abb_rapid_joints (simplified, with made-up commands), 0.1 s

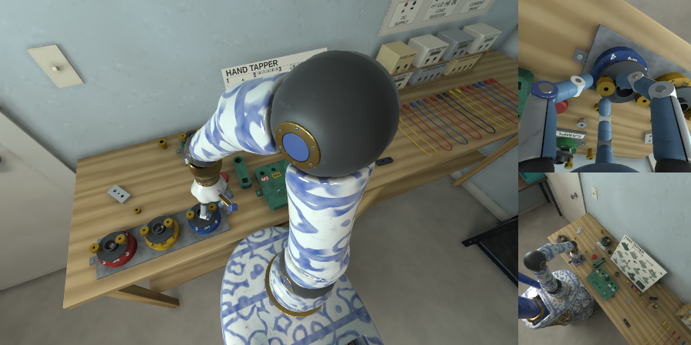R joints -11 4 14 136 7 37 -66, 333 145 82, 2 10 -99, 9 99 10, 35, tips 0 -26 147, 22 12 146, -22 13 146. Torso joints 522. Base. Head -22 55. Camera 7 124 676, 53 -21 -82, -37 -93 0
MoveAbsJ [-10.6,3.6,13.8,136.3,6.6,37.0,-65.5], v10, fine, tool0;
g_MoveTo 34.9;
Set_thumb [0.0,-25.7,146.5];
Set_index [21.8,12.5,146.1];
Set_middle [-22.1,12.6,146.3];
Set_torso [522.1];
Set_base [0.0,0.0,0.0];
Set_head [-21.9,55.0];

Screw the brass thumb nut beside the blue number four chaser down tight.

MoveAbsJ [-8.9,5.8,15.0,134.9,6.8,38.4,-87.6], v100, fine, tool0;
Set_thumb [0.0,-25.8,146.5];
Set_index [21.7,11.9,146.3];
Set_middle [-22.2,12.7,146.3];
